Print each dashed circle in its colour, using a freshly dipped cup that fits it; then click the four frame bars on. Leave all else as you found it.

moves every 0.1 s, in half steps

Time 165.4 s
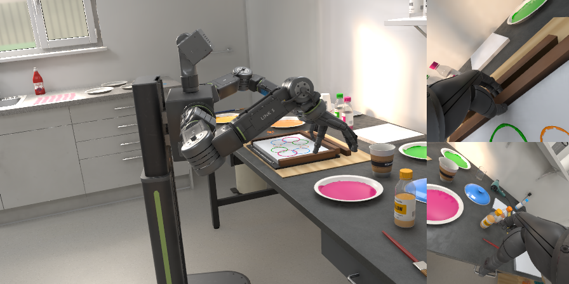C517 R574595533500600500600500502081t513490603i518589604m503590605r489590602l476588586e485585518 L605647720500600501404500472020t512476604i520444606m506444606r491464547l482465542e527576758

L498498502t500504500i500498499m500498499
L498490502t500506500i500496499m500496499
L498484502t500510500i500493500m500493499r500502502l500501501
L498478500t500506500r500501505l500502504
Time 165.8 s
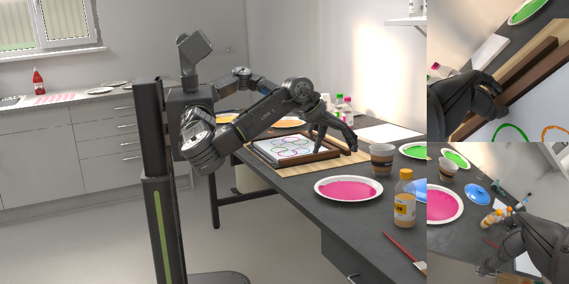C517 R574595533500600500600500502081t513490603i518589604m503590605r489590602l476588586e485585518 L605645720500600501404500472033t512484604i520439605m506438605r491466548l481465543e526576759

L494478500t500503500m499497500r500501504l501503504
L476486498r500500503l501501505e489488507
L457496495t500499500r500499503
L461508495r500500503
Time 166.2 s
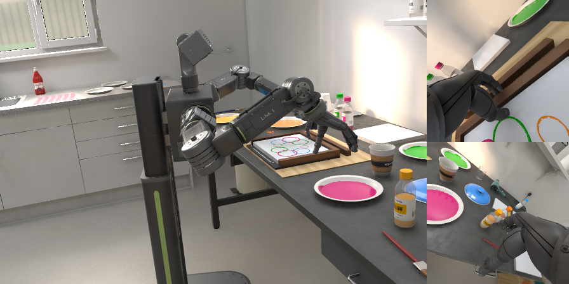C517 R574595533500600500600500502081t513490603i518589604m503590605r489590602l476588586e486585518 L601643719500600501404500472036t512485604i520437605m505436605r491465553l482467548e524574760

L478516498l500500502
L492522501r500500502
L498524502r500500501
L496530502r500500501
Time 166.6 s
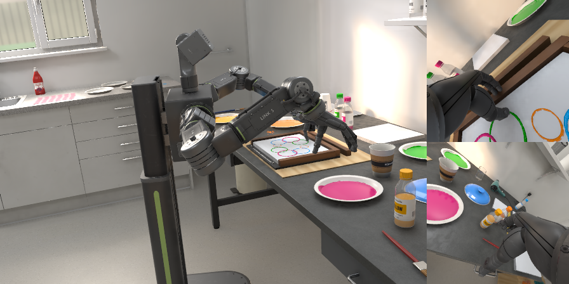C517 R574595532500600500600500502081t513490603i518589604m503590605r489590602l476588586e486585518 L599645719501600501404502472035t512484604i520437605m505436605r491466555l482467550e523575761

L496534502
L496534502i500500501
L496532502498500506500
Lm501501501
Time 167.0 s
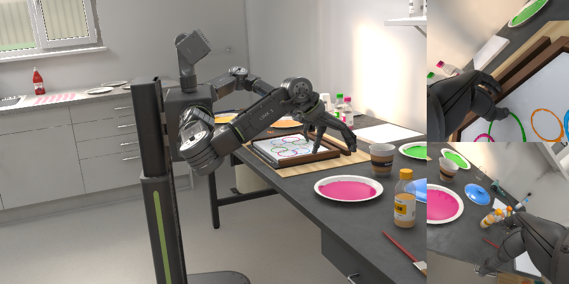C517 R573595532500600500600500502081t513490603i518589604m503590605r489590602l476588586e486585518 L599645719504600501404504472035t512484604i520437605m505437604r491466555l482467550e523576761

hold
L496520502m501500502
L496510502
L498500502
